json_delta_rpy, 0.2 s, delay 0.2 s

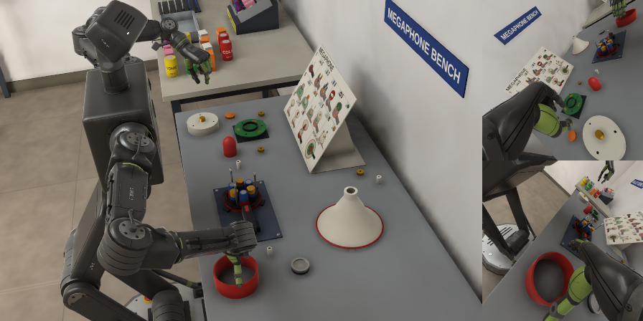R 243 -324 72, 0 1 -100, 1 100 1, 96, tips 15 -32 111, 21 125 111, 4 126 112, -13 126 108, -30 121 88. L 272 472 202, 14 -15 -98, -69 69 -21, 15, tips 15 -25 124, 15 -68 125, 6 -44 74, -10 -40 66, -21 -39 60. Base. Camera 166 -1356 1163, 10 80 -59, 98 -18 -8

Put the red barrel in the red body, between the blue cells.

{"right": {"position": {"x": 0.4, "y": -0.7, "z": -7.3}, "rotation": {"roll": 0.3, "pitch": 0.1, "yaw": 0.0}}, "left": {"position": {"x": 0.4, "y": -0.2, "z": 0.0}}}
